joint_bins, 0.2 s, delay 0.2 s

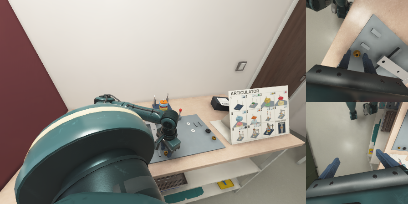R joints 137 36 -105 99 -51 98 -119, 389 -148 372, 0 0 -100, 0 100 0, 110. L joints 6 74 -23 137 67 -91 54, 281 301 35, 0 0 -100, -6 100 0, 36. Torso joints 422. Base. Head 60 32. Camera 74 77 512, 42 73 -53, 86 -50 0

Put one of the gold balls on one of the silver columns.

128 128 128 128 128 128 128 255 127 129 128 128 127 129 128 84 128 128 128 128 128 128
